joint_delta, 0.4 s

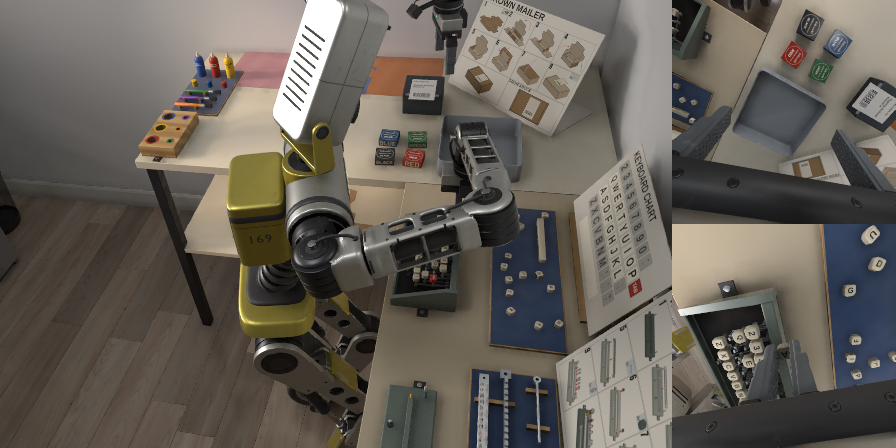R joints 103 1 -100 90 -77 81 11, 380 74 95, 0 0 -100, 97 -25 0, 14. L joints -13 129 26 88 128 -99 15, 388 392 316, 0 0 -100, 0 100 0, 110. Torso joints 376. Base. Camera 73 -932 1051, 1 73 -69, 99 -7 -7

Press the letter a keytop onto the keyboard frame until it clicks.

R479478535546472519115486 B500500500
